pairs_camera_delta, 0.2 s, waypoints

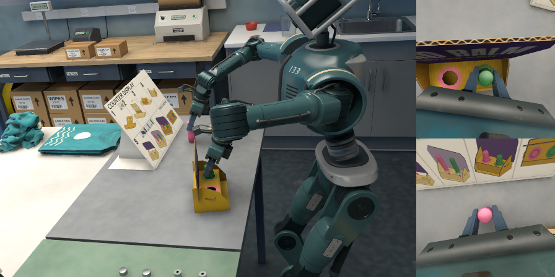R -75 -52 1719, -34 83 44, 6 -44 89, 29. L 0 105 1381, -33 80 51, 25 -44 86, 29. Base. Camera 781, -9 -89 -44

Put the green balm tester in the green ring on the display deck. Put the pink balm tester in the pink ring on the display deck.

R: position x=+0 y=-6 z=-6 rotation rx=+0.0 ry=+0.0 rz=+0.0 grip=-4 | L: position x=+0 y=+1 z=+0 rotation rx=+0.0 ry=+0.0 rz=-0.1 grip=+11 | base forward=+0 left=+0 turn_left=+0.0
